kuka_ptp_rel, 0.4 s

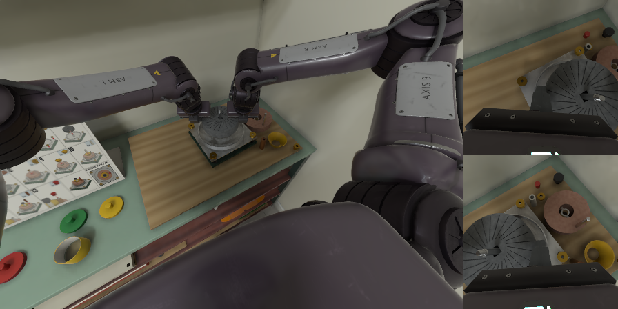R joints 121 48 -126 111 -68 -15 -7, 555 -281 996, 45 -21 -87, -41 -91 0, 0. L joints 108 -6 -115 68 -53 2 -36, 627 -124 998, 46 -20 -87, -42 -91 -1, 0. Torso joints 737. Base. Head -25 54. Camera 126 -35 1438, 52 -25 -82, -43 -90 0

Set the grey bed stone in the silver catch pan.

R: PTP_REL {A1 -1.29, A2 0.16, A3 0.06, A4 -0.11, A5 0.61, A6 -1.06, A7 -0.20}
R: GRIP(0.7)
L: PTP_REL {A1 -0.93, A2 -0.12, A3 -0.46, A4 -0.47, A5 0.64, A6 -0.19, A7 -0.27}
